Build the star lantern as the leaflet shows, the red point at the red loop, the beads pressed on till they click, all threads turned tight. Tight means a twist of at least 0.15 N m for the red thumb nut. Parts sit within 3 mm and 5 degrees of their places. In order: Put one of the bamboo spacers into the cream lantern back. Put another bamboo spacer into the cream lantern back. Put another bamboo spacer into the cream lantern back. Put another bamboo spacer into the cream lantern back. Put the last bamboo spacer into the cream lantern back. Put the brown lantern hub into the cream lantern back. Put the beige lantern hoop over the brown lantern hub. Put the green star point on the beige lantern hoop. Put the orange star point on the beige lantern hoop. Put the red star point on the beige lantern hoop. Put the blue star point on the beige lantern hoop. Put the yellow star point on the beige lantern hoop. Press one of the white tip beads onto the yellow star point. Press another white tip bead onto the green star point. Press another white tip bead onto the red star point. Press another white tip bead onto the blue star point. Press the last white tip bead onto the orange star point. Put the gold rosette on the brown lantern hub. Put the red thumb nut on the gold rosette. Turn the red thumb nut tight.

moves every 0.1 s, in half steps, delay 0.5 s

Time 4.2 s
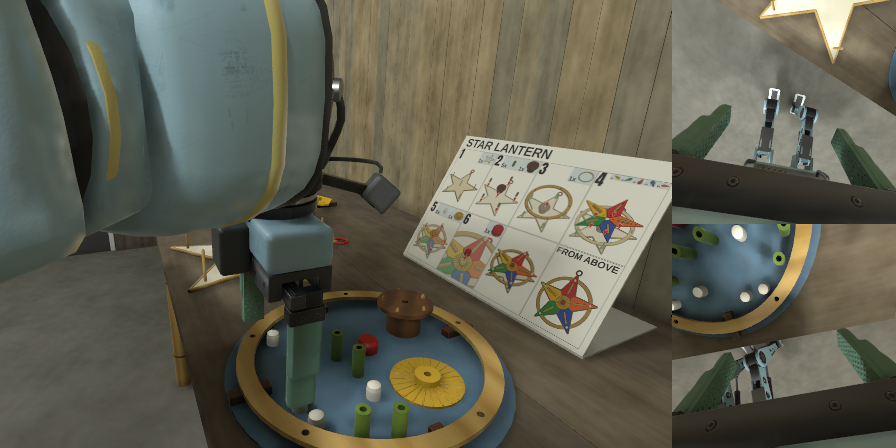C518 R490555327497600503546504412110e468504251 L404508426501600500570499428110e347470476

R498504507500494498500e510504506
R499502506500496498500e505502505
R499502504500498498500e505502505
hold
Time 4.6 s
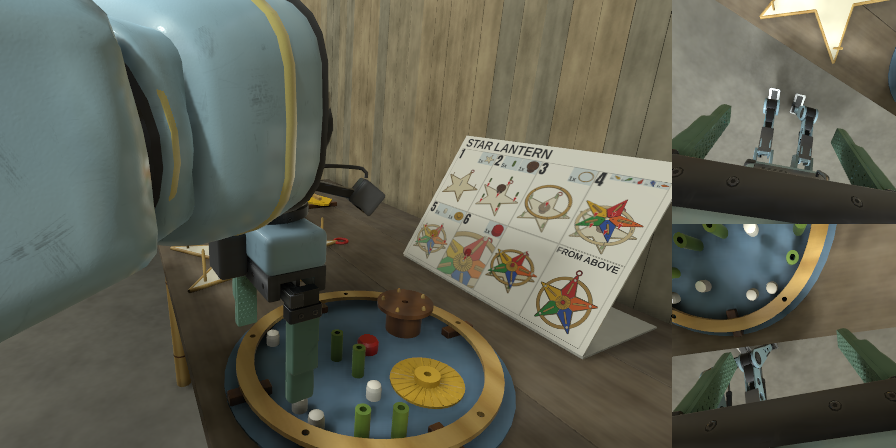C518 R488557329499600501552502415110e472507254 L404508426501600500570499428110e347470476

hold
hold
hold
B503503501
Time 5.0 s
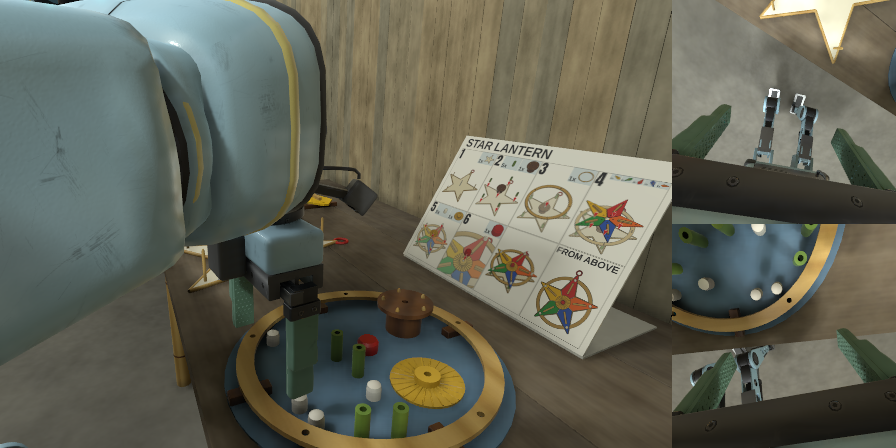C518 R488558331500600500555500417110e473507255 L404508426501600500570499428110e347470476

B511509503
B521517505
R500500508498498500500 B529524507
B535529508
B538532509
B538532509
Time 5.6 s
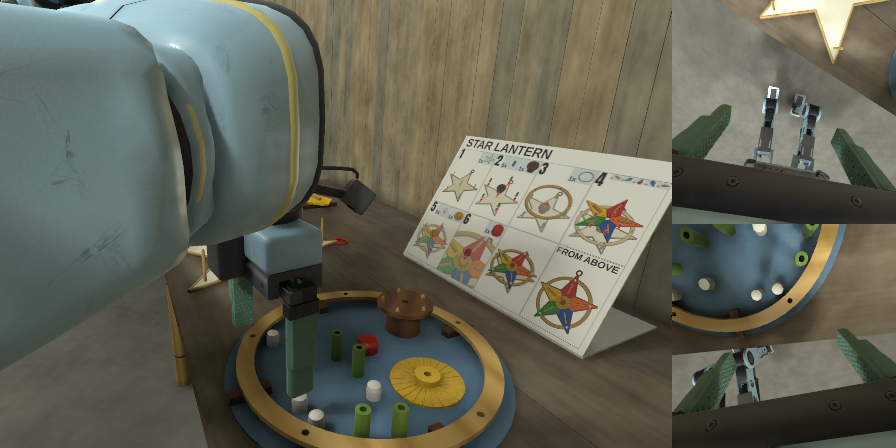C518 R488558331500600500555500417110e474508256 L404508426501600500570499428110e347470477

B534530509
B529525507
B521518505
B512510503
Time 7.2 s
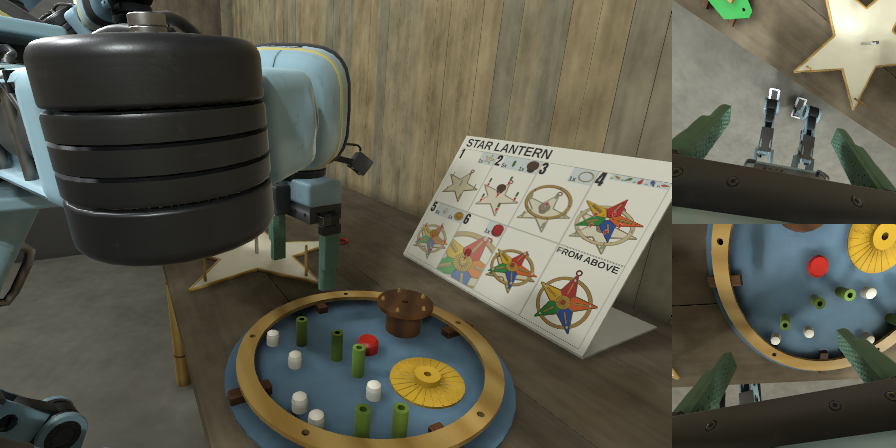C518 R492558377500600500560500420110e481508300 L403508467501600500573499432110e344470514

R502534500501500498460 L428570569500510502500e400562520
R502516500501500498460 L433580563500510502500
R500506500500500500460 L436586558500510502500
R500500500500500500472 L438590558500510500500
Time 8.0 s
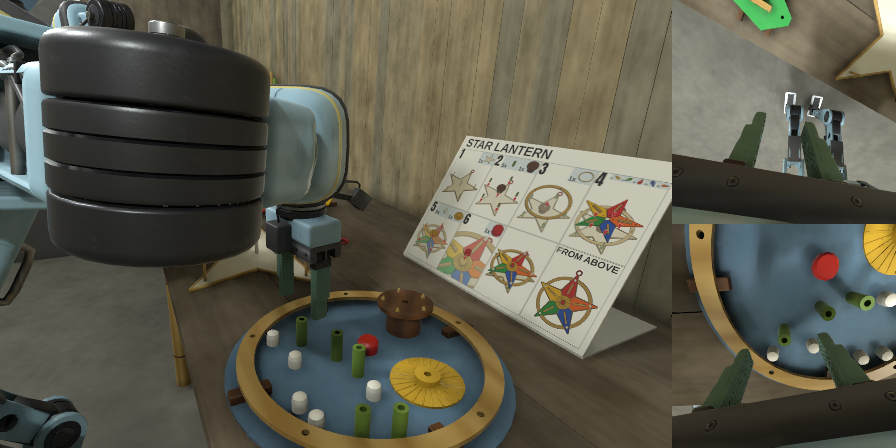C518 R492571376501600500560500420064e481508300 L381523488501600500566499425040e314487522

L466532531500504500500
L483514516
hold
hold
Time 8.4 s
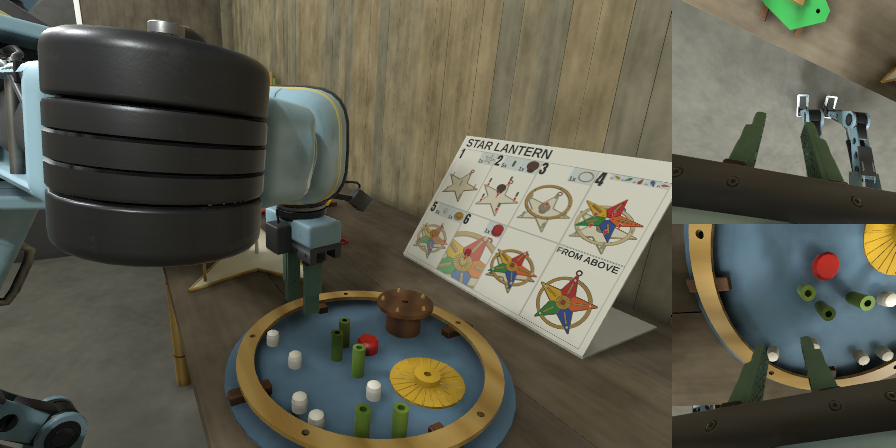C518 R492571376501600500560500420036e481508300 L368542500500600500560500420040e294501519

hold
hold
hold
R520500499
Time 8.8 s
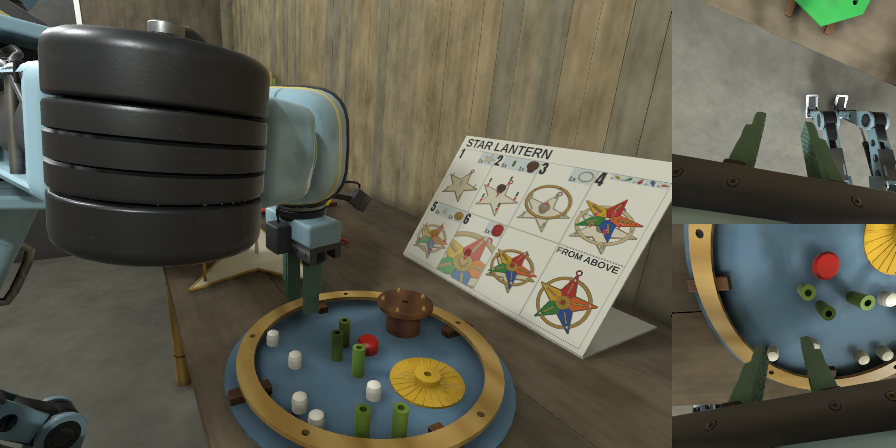C518 R492571376500600500560500420036e481508300 L360550507500600499557500418040e284505513

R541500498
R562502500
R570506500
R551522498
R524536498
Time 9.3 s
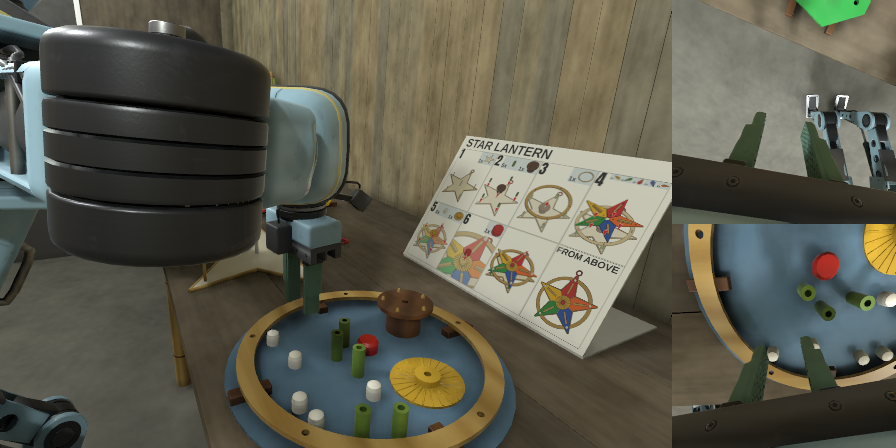C518 R492571376500600500560500420036e481508300 L360550507500600500557500418040e284505514

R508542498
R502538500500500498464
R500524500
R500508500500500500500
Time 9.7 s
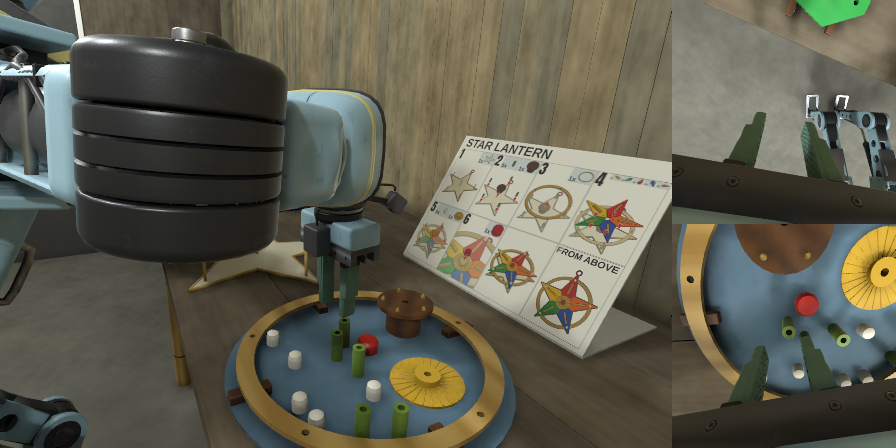C518 R506572376500600500560500420036e483509302 L360550507500600500558500418040e284505514

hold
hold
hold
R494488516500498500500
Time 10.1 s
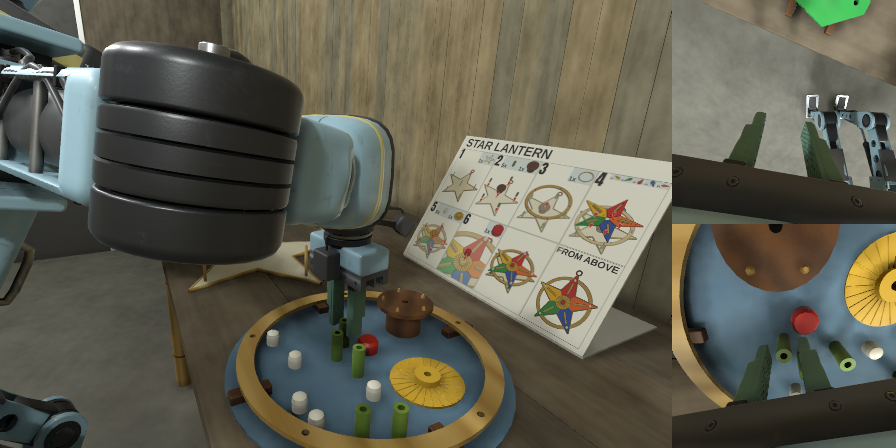C518 R507580376501600500560500420022e484510304 L360550507500600500558500418040e284505514

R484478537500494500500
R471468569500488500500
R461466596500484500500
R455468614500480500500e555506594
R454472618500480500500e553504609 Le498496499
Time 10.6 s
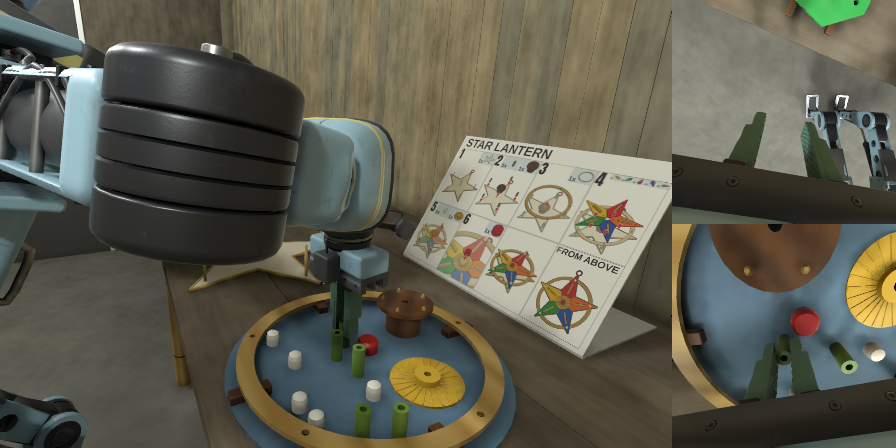C518 R507580376500600500560500420015e484510304 L360550507500600500557500418040e284505514

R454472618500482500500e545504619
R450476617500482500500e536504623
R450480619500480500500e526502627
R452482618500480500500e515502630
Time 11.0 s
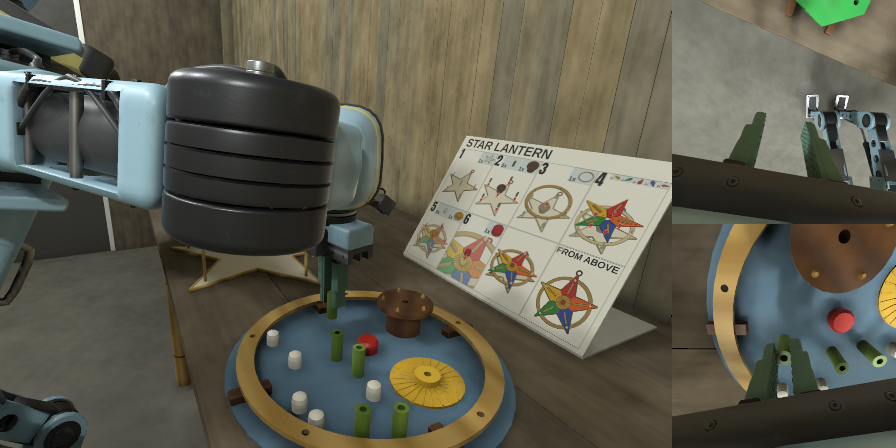C518 R501574389500600500566500425015e491512313 L360550507500600500558500418040e284505514

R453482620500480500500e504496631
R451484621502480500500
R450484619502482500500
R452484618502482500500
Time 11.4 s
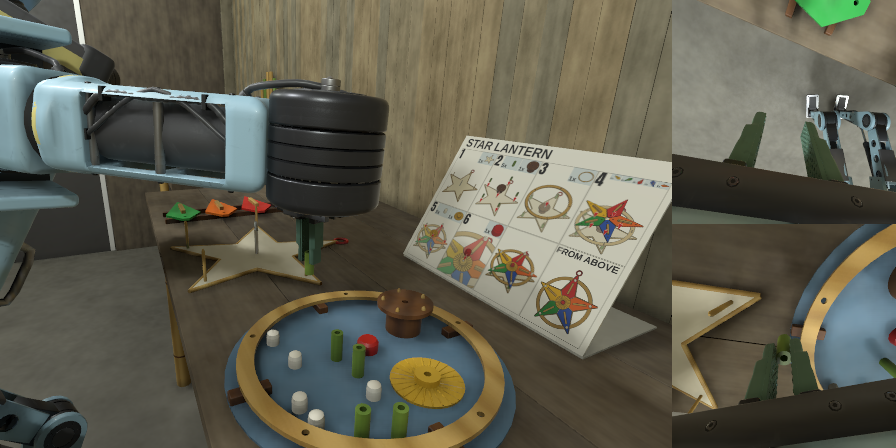C518 R491568415500600500576500435015e501512339 L360550507500600500557500418040e284504513

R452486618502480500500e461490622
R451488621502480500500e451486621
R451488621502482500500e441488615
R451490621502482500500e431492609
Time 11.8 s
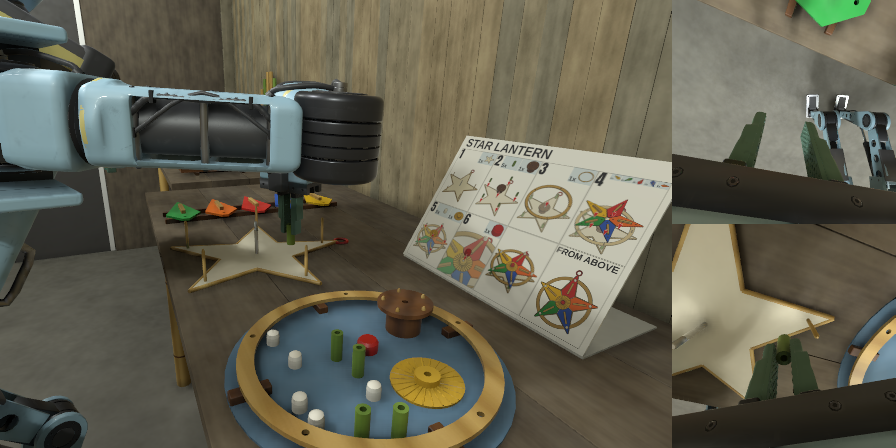C518 R480565441500600499585500448015e502512367 L360550507500600500557500418040e284505514

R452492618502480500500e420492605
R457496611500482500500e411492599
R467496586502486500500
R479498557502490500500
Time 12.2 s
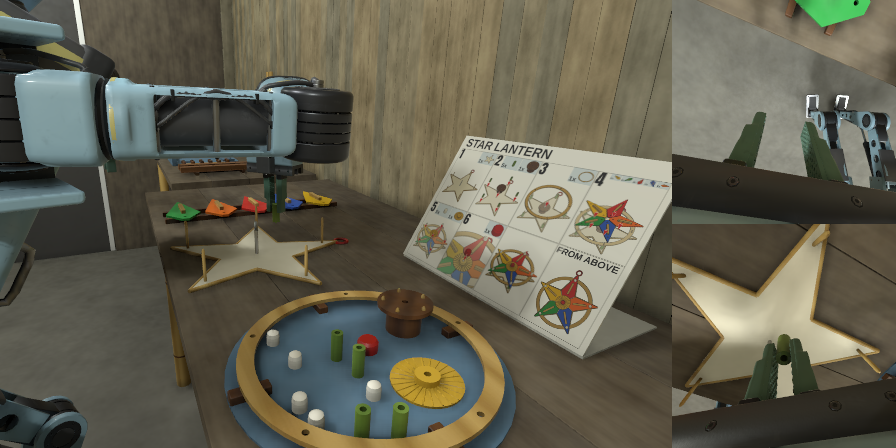C518 R470561466500600500592500460015e494510394 L360550507500600500558500418040e284504514

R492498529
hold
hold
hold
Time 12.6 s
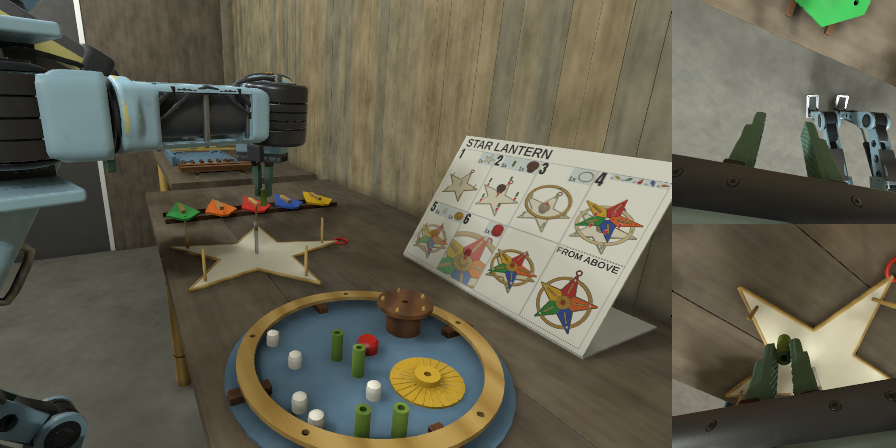C518 R459560491499600499596500473015e476508417 L360550507500600500557500418040e284504513

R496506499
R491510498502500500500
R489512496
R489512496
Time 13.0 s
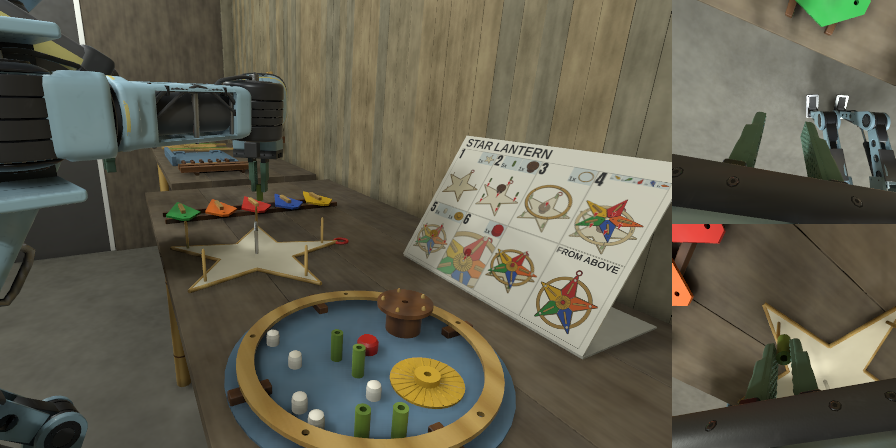C518 R456559499500600500597500477015e468508423 L360550507500600500557500418040e284504513

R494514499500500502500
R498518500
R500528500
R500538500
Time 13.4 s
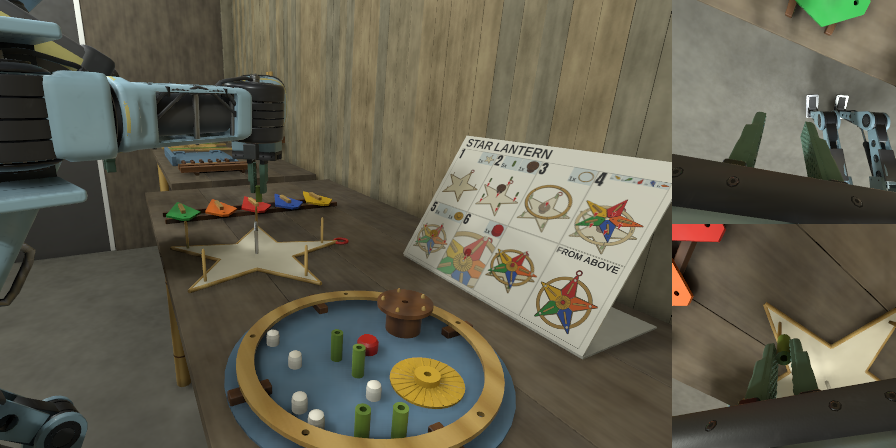C518 R455561499500600500597500477015e469509423 L360550507500600500557500418040e284504513

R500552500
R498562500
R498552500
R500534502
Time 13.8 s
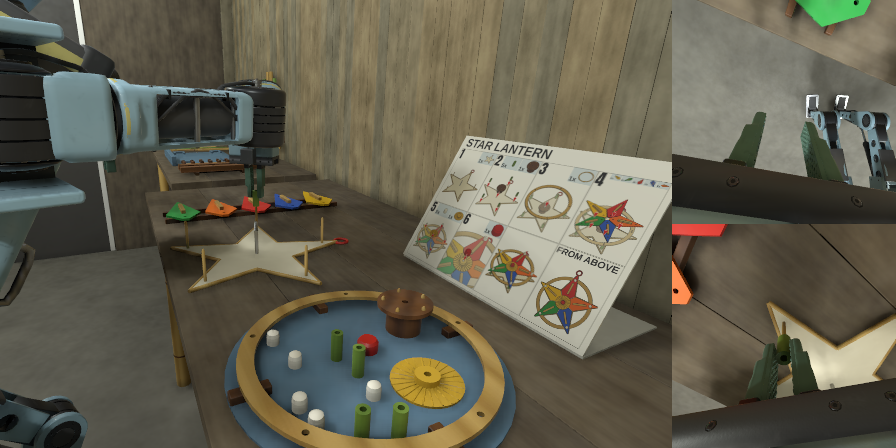C518 R453564499499600501597501478015e469511423 L360550507500600500558500418040e284504513

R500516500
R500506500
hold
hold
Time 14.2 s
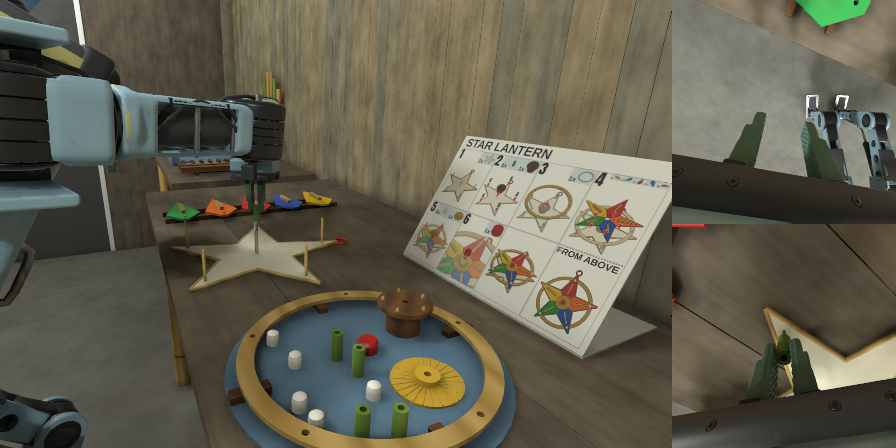C518 R453574498499600501597501477015e469517423 L360550507500600500558500418040e284504513

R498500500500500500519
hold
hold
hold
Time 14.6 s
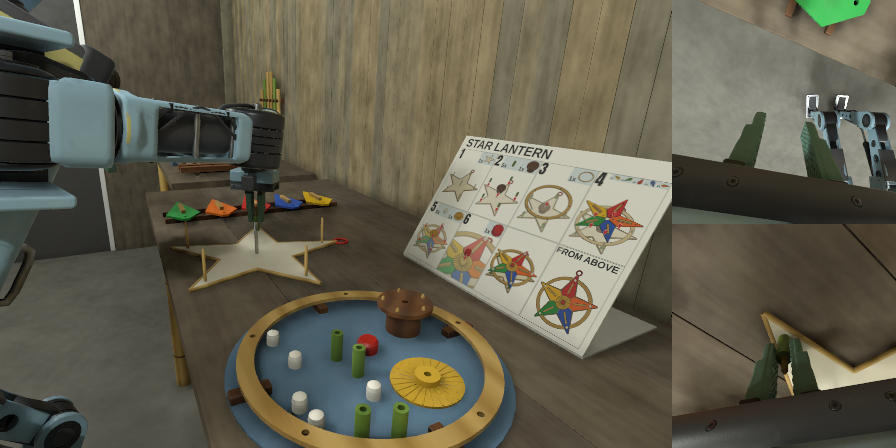C518 R453579499499600501597501477015e468519423 L360550507500600500558500418040e284504513

R500496500
R500478500e504482499
R501460498e506472501
R504450491500502500503
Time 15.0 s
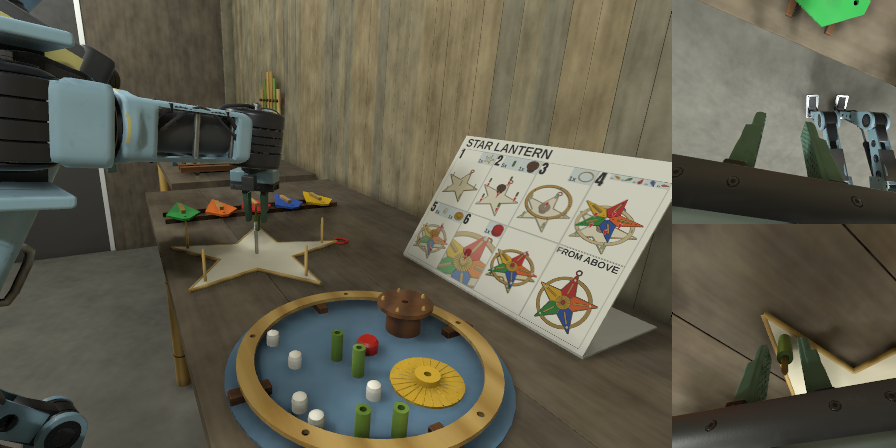C518 R453579499499600501597501477034e468519423 L360550507500600500558500418040e284504513

R509448477500504500500
R521452443500506500500
R532456410500508500500
R539468388498510500500e586484403
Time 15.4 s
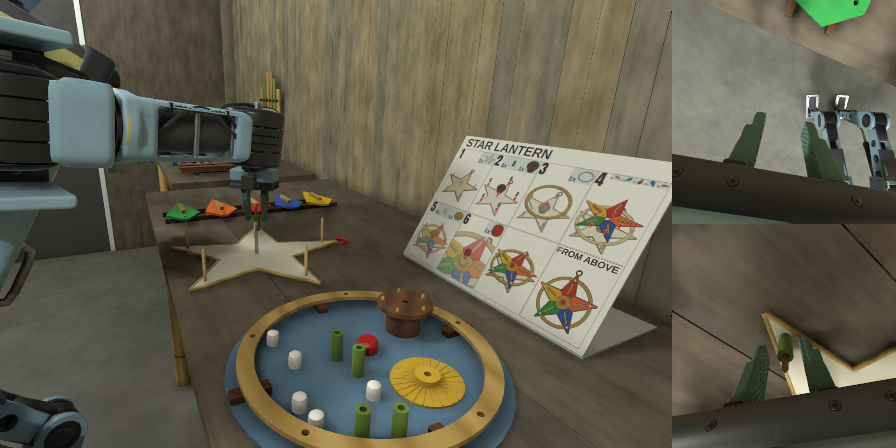C518 R453577499499600501597501477034e468518423 L360550507500600500557500418040e284505513

R541480377498510500500e580488395
R542490375498510500500e572496386
R544496374498510500500e560502383
R544500374498510500500e548502384
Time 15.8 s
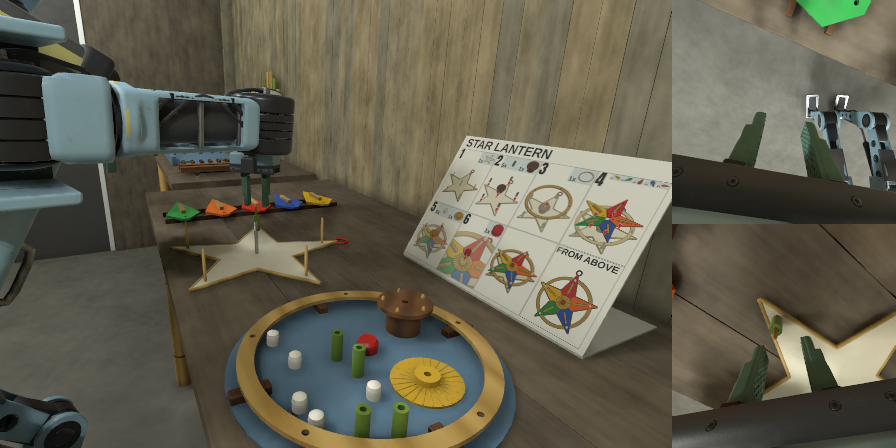C518 R455567493499600501597501475037e475512418 L360550508500600500558500418040e284504513

R542502375498510500500e540502375
R542506375499510502500e529504372
R542506375499512502500e518502368
R542508375498512500500
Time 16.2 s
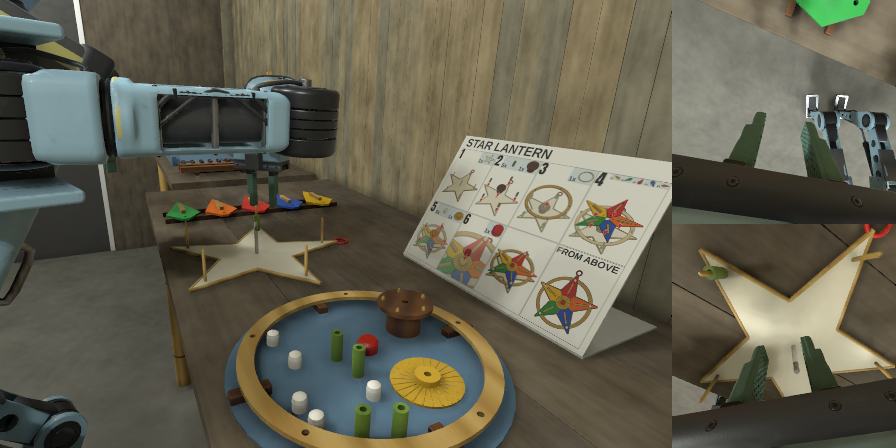C518 R464561468500600502595501468037e493510396 L360550507500600500557500418040e284504513

R542510375498510500500
R542510375498510500500
R542512375498510500500
R542512375498510500500
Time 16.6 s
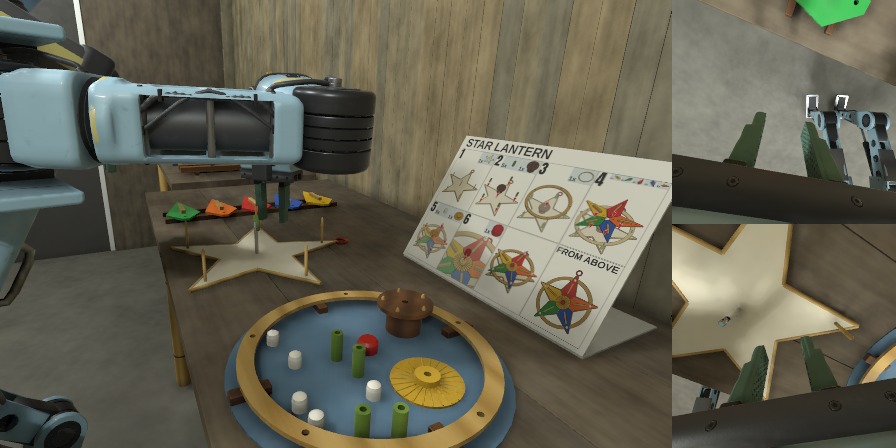C518 R473561441500600502592501461037e502511369 L360550507500600500557500418040e284504513

R543512377498510500500
R541512377498510500500
R541512377498510500500
R541512377498512500500
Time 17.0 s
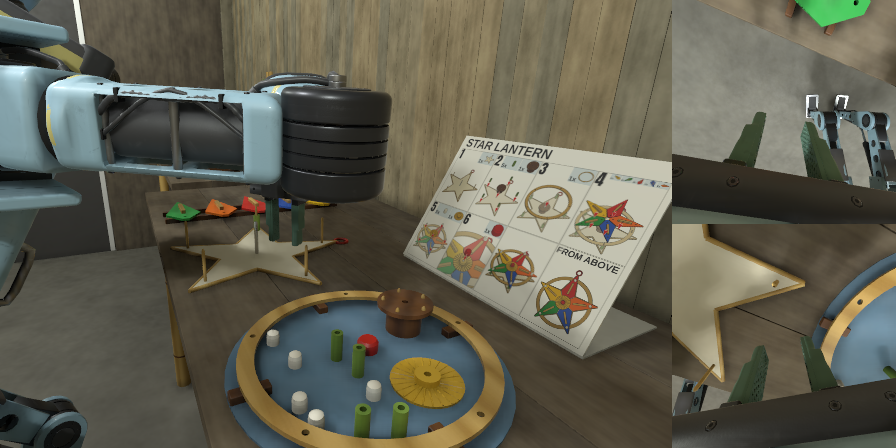C518 R483563415500600502589501454037e501511339 L360550507500600500557500418040e284504513

R543512379500512500500e414486407
R543512377500510500500e414492424
R541512377500510500500e417492438
R541512379500510500500e427488452
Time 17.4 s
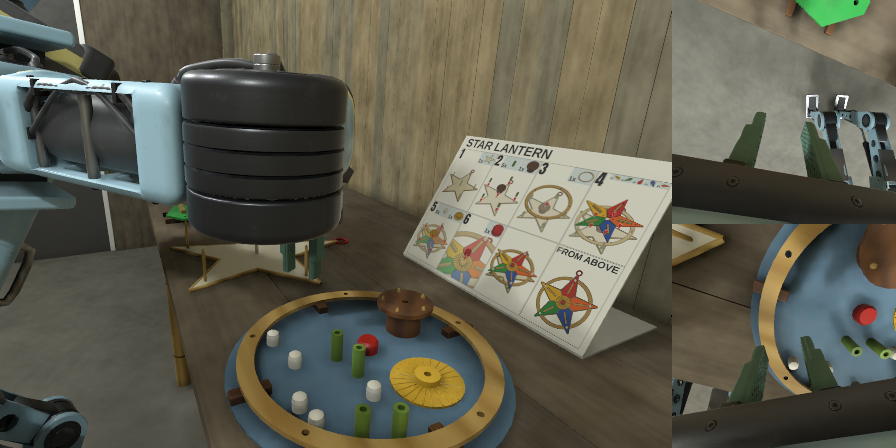C518 R492566388500600501585500447037e489510311 L360550507500600500557500418040e284504513

R539512386498510500500e435490460
R531508413500508500500
R519506442
R510502473498502499500
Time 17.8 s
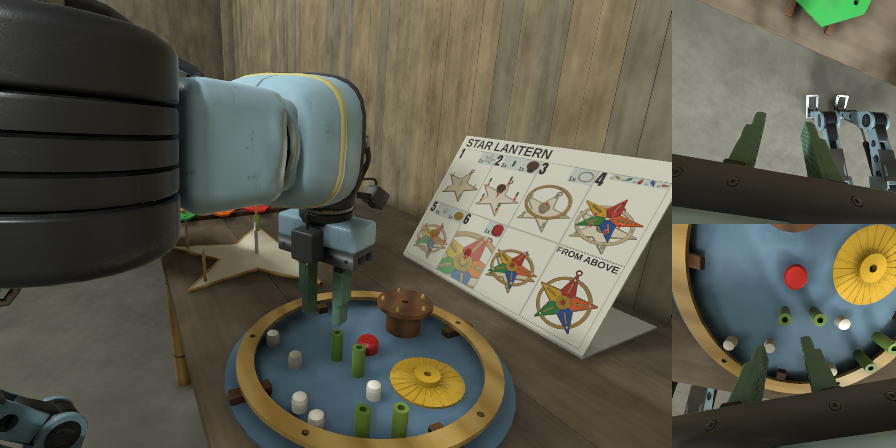C518 R501568361500600501580500440037e471507290 L360550507500600500557500418040e284504513

hold
R500500500
hold
hold
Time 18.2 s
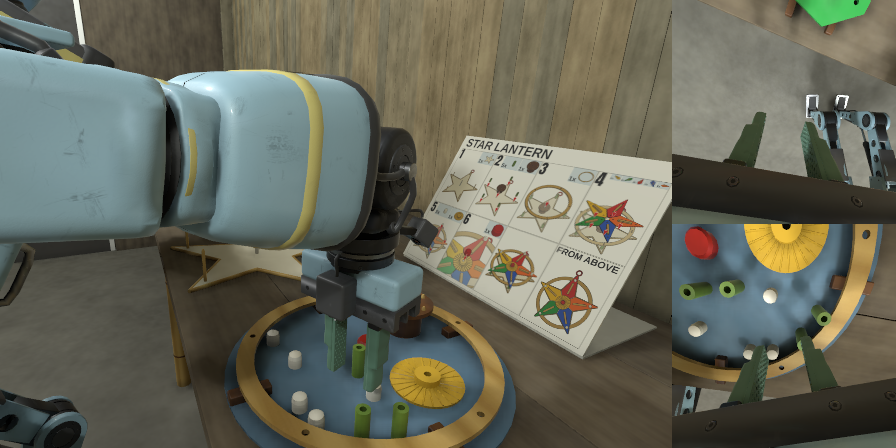C518 R509571338500600501576501435037e457505282 L360550507500600500557500418040e284505513

R502510500
R504520499
R503530497
R501534498500500498500
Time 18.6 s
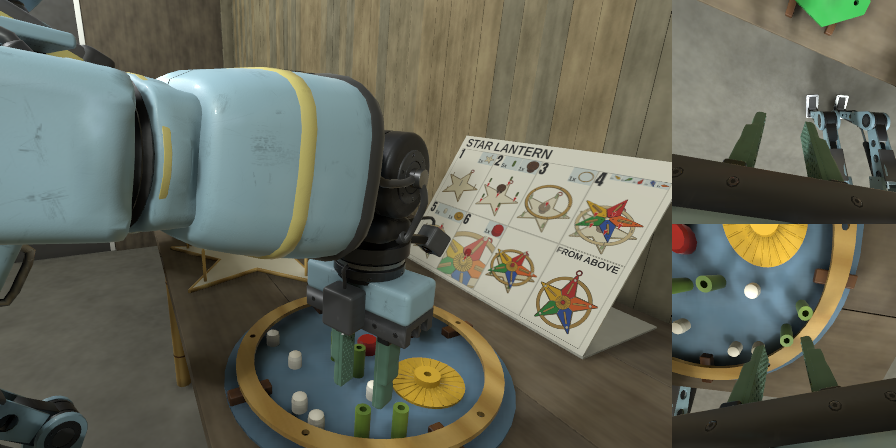C518 R510571334500600500576500434037e456504281 L360550507500600500558500418040e284504513

R500532500
R500524500500500500463
R500514500
Re500508500
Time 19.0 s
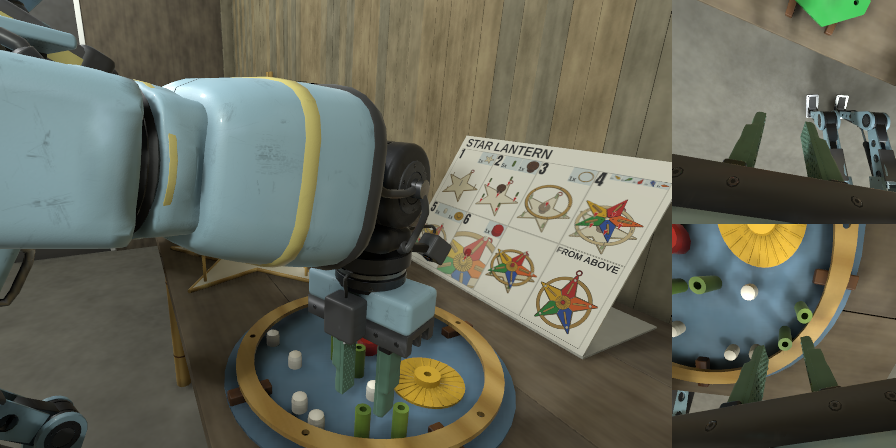C518 R511574334501600500575499434037e456504281 L360550507500600500557500418040e284504513

hold
hold
hold
hold
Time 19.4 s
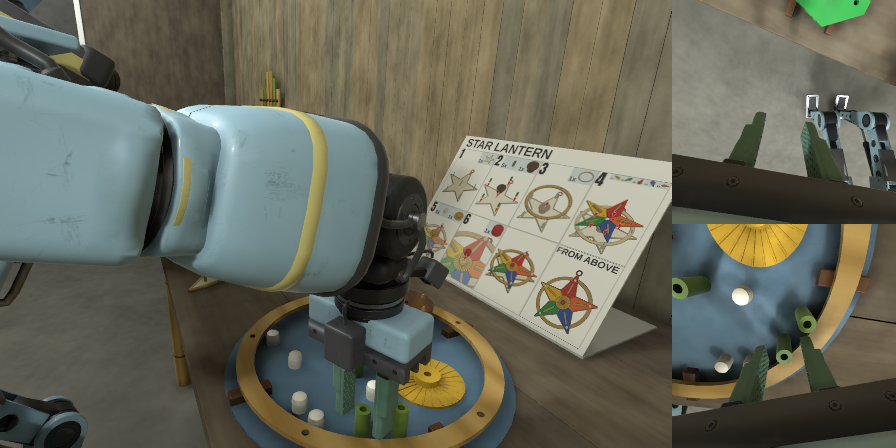C518 R511580334501600500575499434029e458504282 L360550507500600500557500418040e284504513

hold
R491490513
R479480532500496500500
R461474561500492500500
R444470585500490500500
R433472600500490500500e540510523
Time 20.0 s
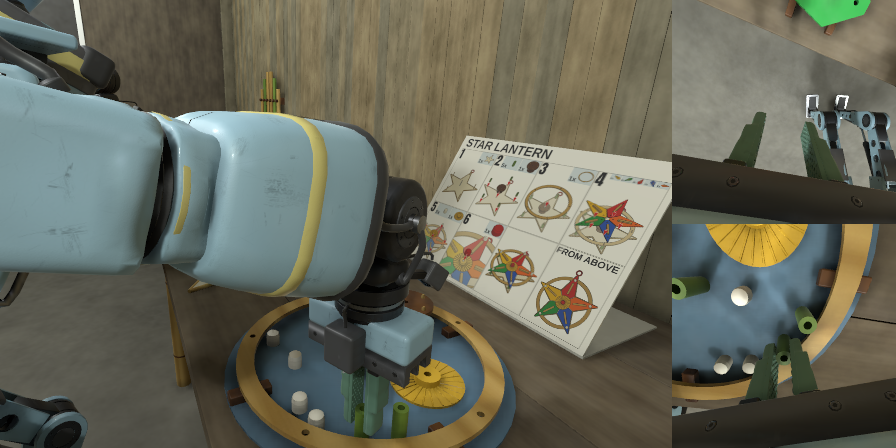C518 R511580334501600500575499434014e458505282 L360550507500600500558500418040e284505513

R432476603500488500500e553514533
R432480605500488502500e566514542
R430482603500488502500
R430482605502490501500
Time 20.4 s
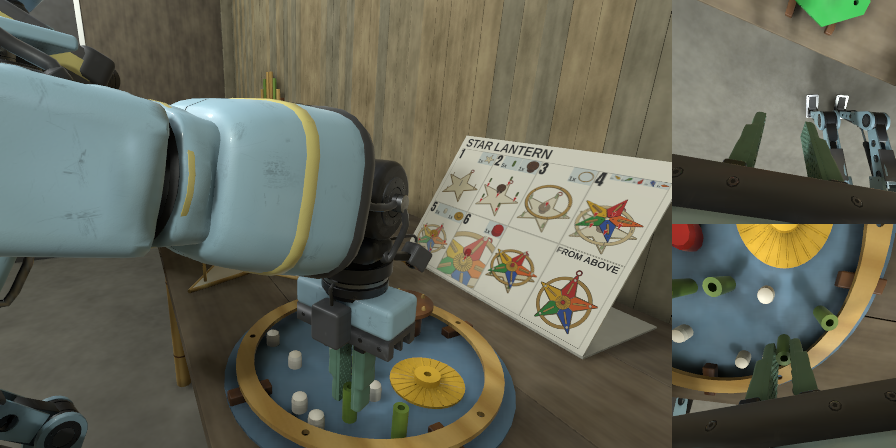C518 R506576341501600500577499436014e459504283 L360550507500600500558500418040e284505513

R430484605502490501500 L500500500
R433486606500488500500
R433486606500488500500
R430488605500488502500e573510643
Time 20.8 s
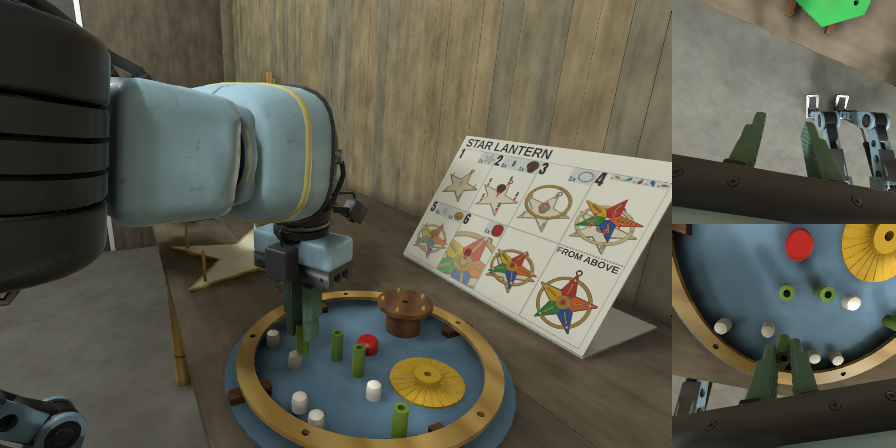C518 R492571362501600500582499443014e470507289 L360550507500600500557500418040e284504513

R428488604500488502500e560502650
R430488605502490500500e542502661
R431490607502490500500e526502660
R431490607500488500500e509500660
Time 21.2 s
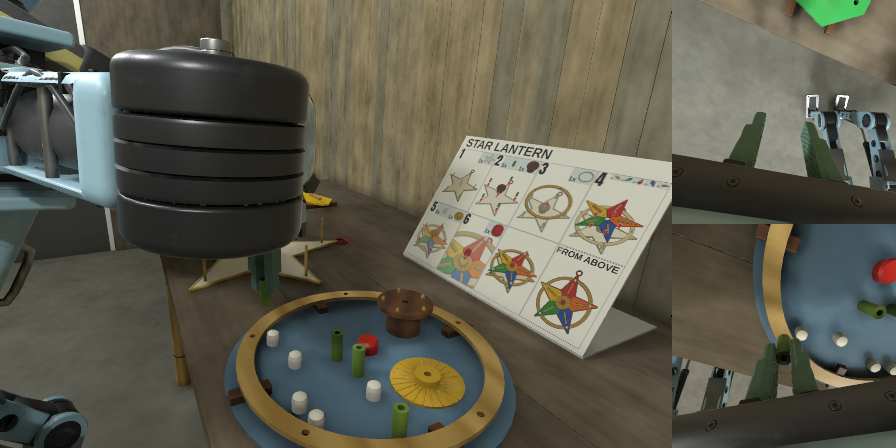C518 R477567385501600500587499450014e488510309 L360550507500600500558500418040e284504513

R430492605500488500500e492498656
R429492605502488501500e477498645
R429492605502488501500e468498633
R431492607502488500500e456498628
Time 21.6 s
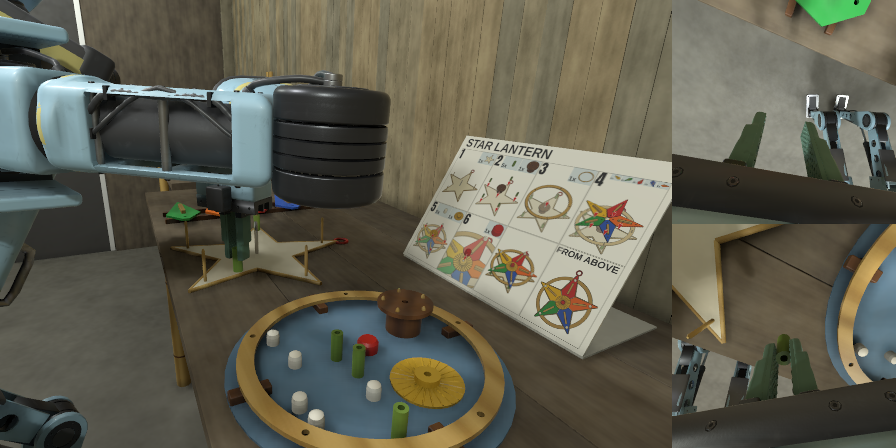C518 R461565408500600500590500457014e501511342 L360550507500600500557500418040e284504514

R431494607502488500500e446496620
R432496605502490501500e438496609
R435496598502490501500
R450498576502492500500
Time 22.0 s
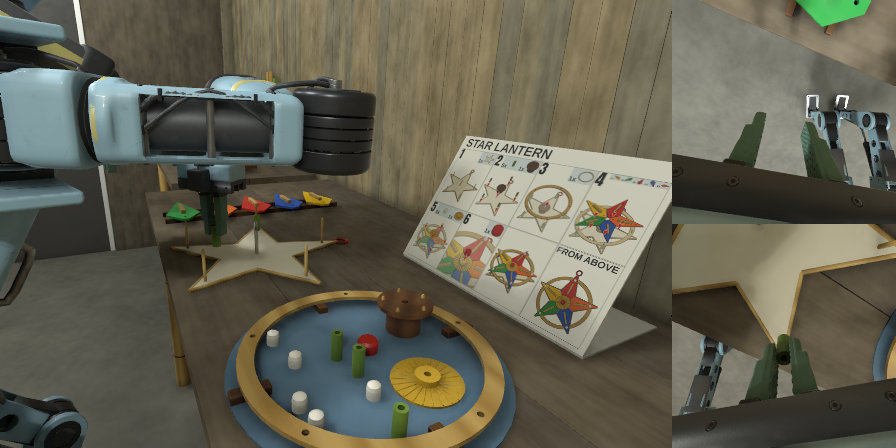C518 R446563430500600500594500465014e500511376 L360550507500600500557500418040e284504514

R469498551502494500500
R488500526
hold
hold
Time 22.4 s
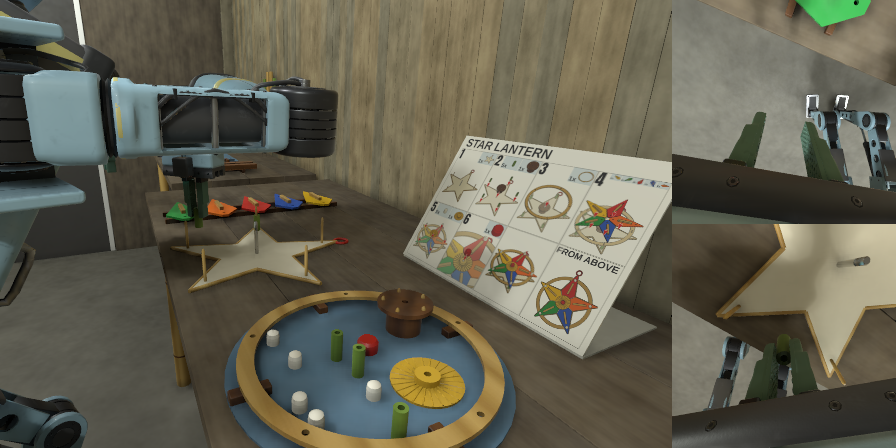C518 R431562453500600500596500473014e489510402 L360550507500600500558500418040e284504514

hold
R491504498
R485506497498500500500
R487512497
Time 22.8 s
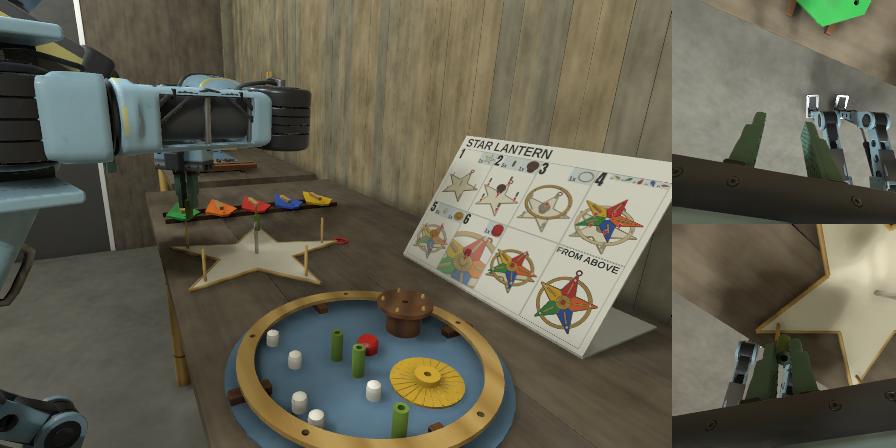C518 R423561465500600501597500477014e480510413 L360550507500600500557500418040e284504513

R496518499
R500528500
R500538500
R500552500
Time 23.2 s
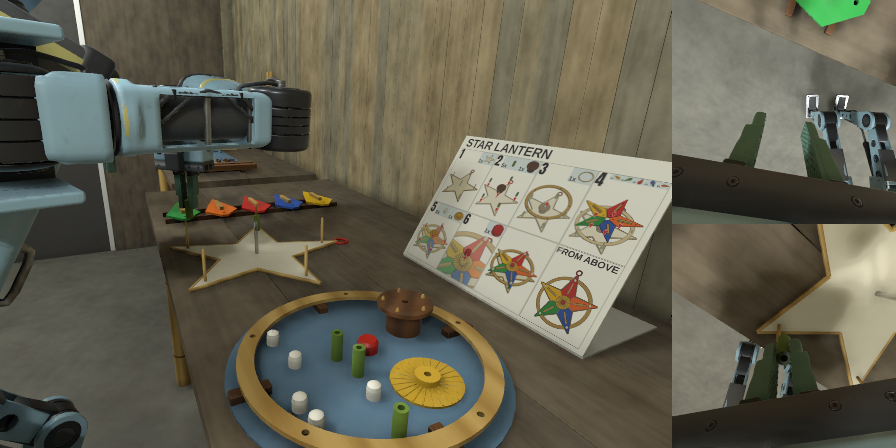C518 R422562465500600501597501477014e480510413 L360550507500600500557500418040e284504513

R500560500
R500552500e498522499
R500534500
R500516500
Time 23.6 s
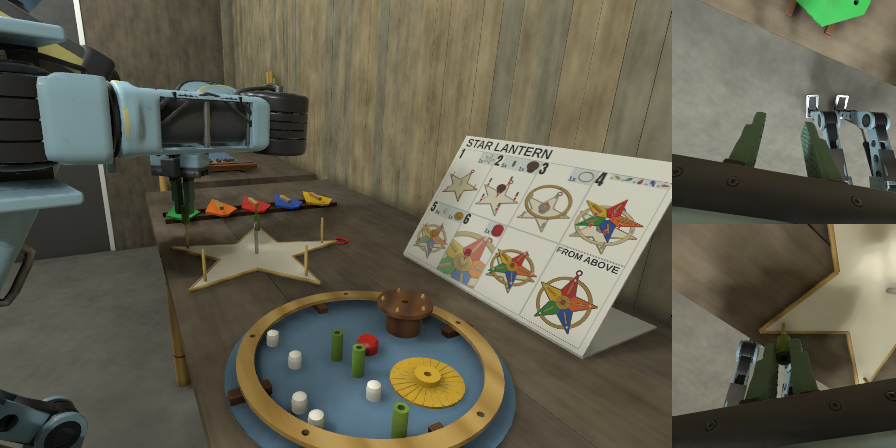C518 R421565464499600500597501477014e479513414 L360550507500600500558500418040e284505513

hold
hold
R500500500500500500520
hold
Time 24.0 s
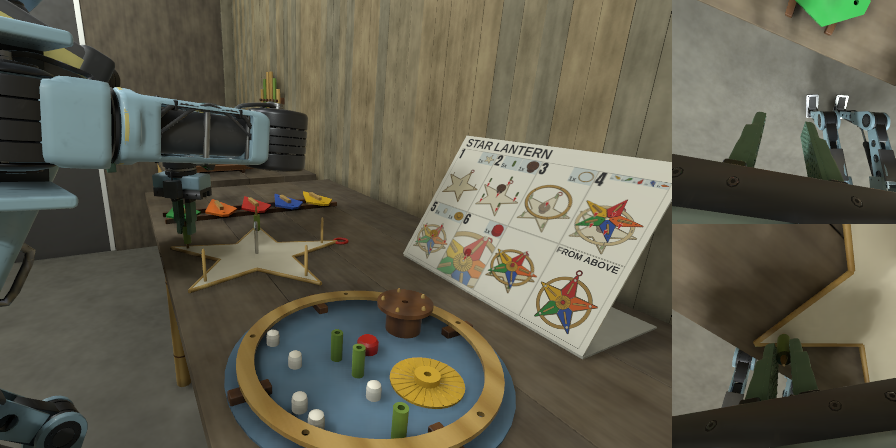C518 R421577465499600500597501477014e479519414 L360550507500600500558500418040e284504513

hold
hold
R500490500
R500472500
